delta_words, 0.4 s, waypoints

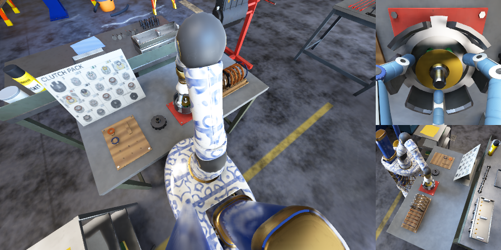R -18 605 494, 0 100 -2, -100 0 -7, 82, tips 0 -49 146, 44 25 147, -41 24 146. Base. Camera 689, 0 88 47, 100 0 0

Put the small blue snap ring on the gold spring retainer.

R up 27 open 1t500500500i499500500m499501500 B500500500
